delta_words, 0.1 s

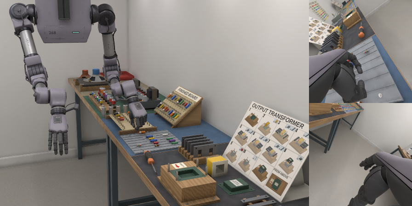R -386 615 1507, -1 100 -1, 24 0 -97, 96, tips 15 -12 123, 26 105 124, 5 106 125, -16 106 122, -40 102 103. L -94 658 1864, -4 100 7, -56 -8 83, 7, tips 15 -31 109, 22 -61 110, 5 -43 74, -11 -40 66, -27 -37 60. Base. Camera 1516, 0 27 96, 100 -1 0

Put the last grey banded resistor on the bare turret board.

R right 0 tipaway 0 L right 17 up 1 near 47 tipnear 2 tipright 1 open 1t500500500i500500500m500500500r500500500l500500500 B500500500
